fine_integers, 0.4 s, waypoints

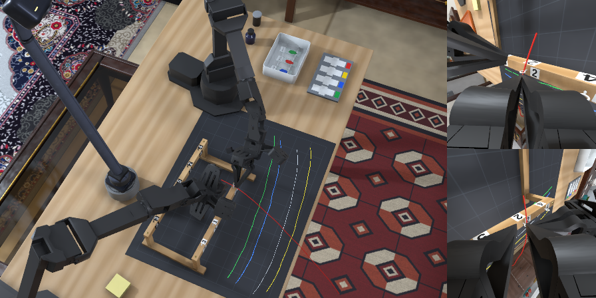R 304 101 130, 24 66 -71, -4 74 67, 12. L 327 139 121, 14 -69 -71, 1 72 -70, 0. Camera 648 -474 1469, -27 44 -86, 85 52 0
30365,10136,12950,696,26961,10519,1200,32702,13882,12115,-684,27863,-11306,0

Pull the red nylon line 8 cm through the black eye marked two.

29783,12189,11487,530,26746,10783,1247,32710,13876,12117,-704,27874,-11309,0
